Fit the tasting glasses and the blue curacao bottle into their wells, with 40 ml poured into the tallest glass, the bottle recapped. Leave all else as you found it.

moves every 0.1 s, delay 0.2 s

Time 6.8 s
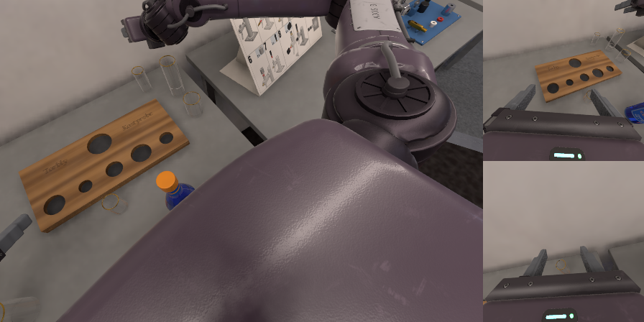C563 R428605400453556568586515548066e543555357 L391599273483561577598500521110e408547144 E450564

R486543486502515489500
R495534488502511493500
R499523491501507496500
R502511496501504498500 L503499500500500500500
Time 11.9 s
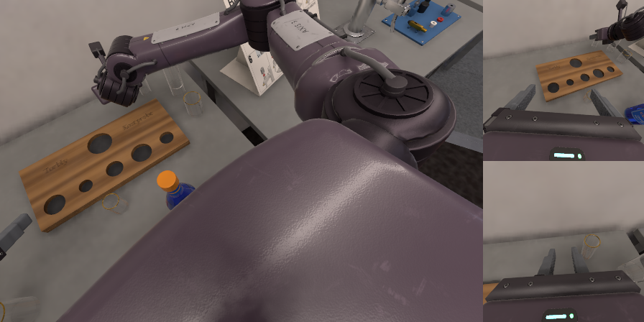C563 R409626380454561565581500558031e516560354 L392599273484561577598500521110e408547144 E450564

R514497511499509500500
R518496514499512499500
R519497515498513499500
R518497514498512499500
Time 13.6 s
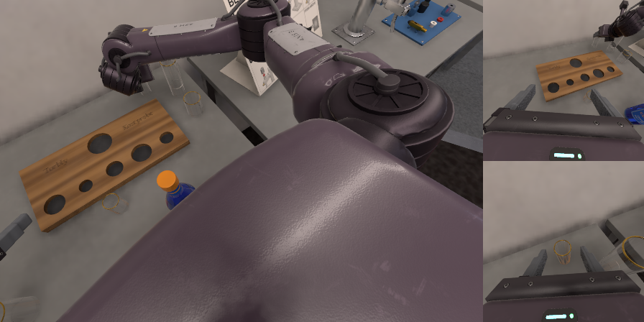C563 R419634397476564573595500532066e513566352 L392599273484561577598500521110e408547144 E450564

R498511508
R499509506500500500500
R500505504
hold
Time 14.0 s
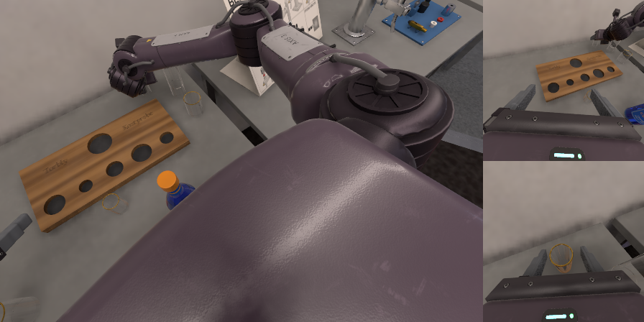C563 R418639401475564572595500532066e510567351 L392599273484561577598500521110e409547144 E450564

hold
hold
hold
hold
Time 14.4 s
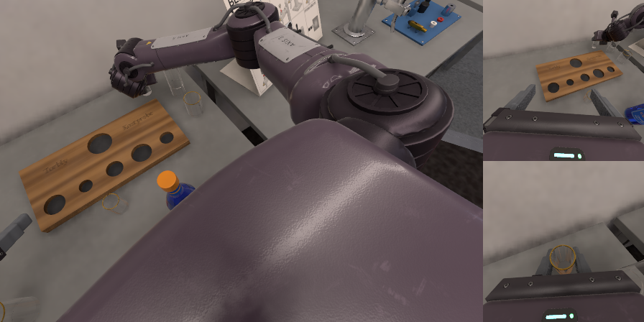C563 R418640402475564572595500532036e510567351 L392599273484561577598500521110e409547144 E450564

R501488499500500500495
R501476498500499500500
R498468490500496500500
R495467479500492500500
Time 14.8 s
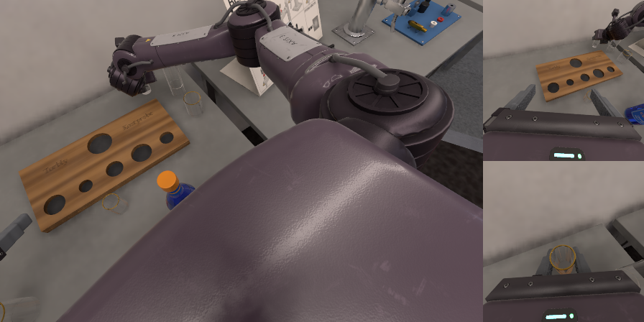C563 R418634401474564572594500534036e512566352 L392599273484561577598500521110e409547144 E450564

R491477469500487500500
R488492461500483500500
R487498457500482500500
R487499456500482500500
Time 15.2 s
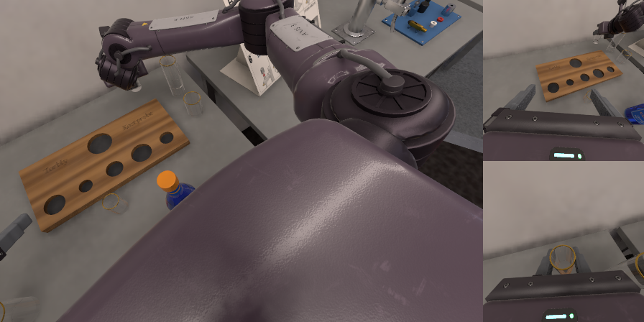C563 R413626389462564566586500550036e516562354 L392599273484561577598500521110e408547144 E450564

R487499457500482501500e503492503
R487498457499481501500
R488498456499481500500
R489499456500482500500
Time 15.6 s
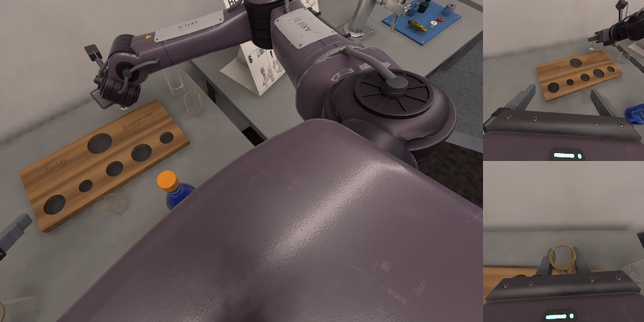C563 R406626367443564551566500575036e518559355 L392599273484561577598500521110e408547144 E450564

R488498456500482500500
R489499456500482500500
R489498455500481500500
R489498455500481500500
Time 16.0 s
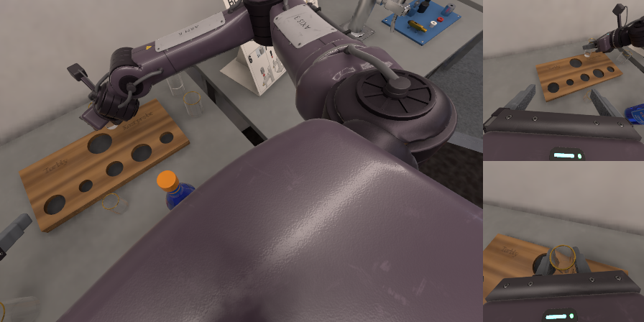C563 R401625350432565535546500589036e517558355 L392599273484561577598500521110e408547144 E450564

R489498456499482500500
R490498456499482501500
R490498456500482501500
R491499457500482500500e484496495
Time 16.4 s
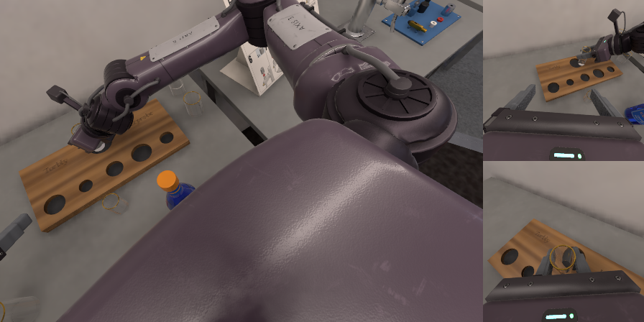C563 R395625330425564514519500598036e513558354 L392599273484561577598500521110e408547144 E450564

R491498458500483500500
R492499462500484500500
R495506471500488500500
R498513482500492500500
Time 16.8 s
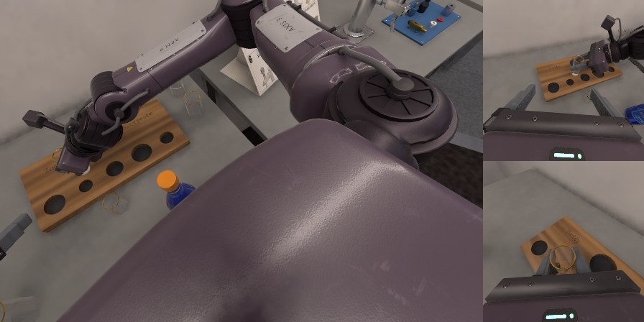C563 R390625312424565495493500600036e507557352 L392599273484561577598500521110e409547145 E450564

R500517491
R501517498
R502510500
hold
